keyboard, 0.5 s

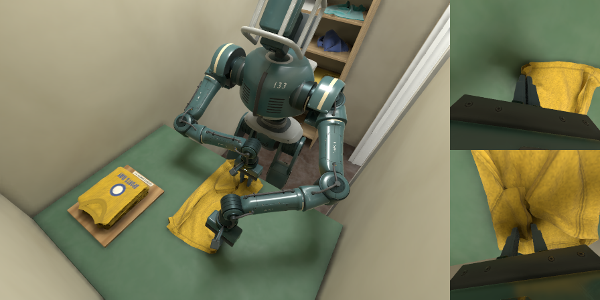R 116 826 585, -1 100 -1, -81 0 59, 25. L 1 806 311, -18 98 -12, -80 -8 60, 2. Base. Camera 1633, 2 73 68, 100 -3 0

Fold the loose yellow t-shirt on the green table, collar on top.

R> d2 r10 z4 L> x2
